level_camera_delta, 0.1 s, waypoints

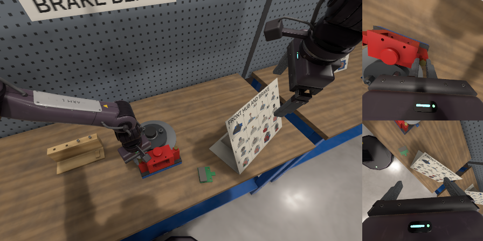R 234 265 311, 0 96 29, 19 -28 94, 110. L -175 658 324, 0 100 0, -79 0 -62, 17. Base. Head 0 50. Camera 786, 0 77 64, 100 0 0

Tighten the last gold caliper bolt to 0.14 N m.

R501500500500499501500 L500499500500500500506 B500500500 E503500
